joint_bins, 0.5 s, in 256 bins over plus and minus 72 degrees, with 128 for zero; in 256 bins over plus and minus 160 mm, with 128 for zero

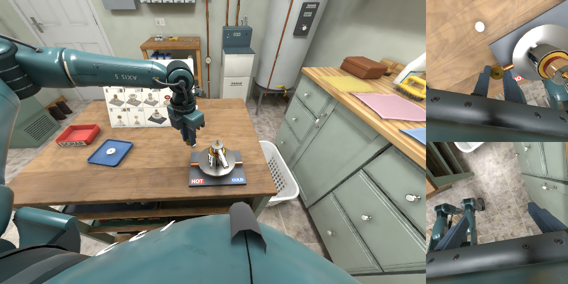R joints 28 103 -7 114 -70 104 -158, 311 -439 256, 0 0 -100, 0 -100 0, 110. L joints 107 39 -109 106 -79 80 34, 440 153 123, -1 1 -100, -51 -86 0, 24. Torso joints 340. Base. Head 10 46. Camera 109 14 469, 69 12 -72, 17 -99 0

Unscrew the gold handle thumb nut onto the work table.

128 128 128 128 128 128 128 255 120 134 126 128 120 124 86 0 128 128 128 128 128 128
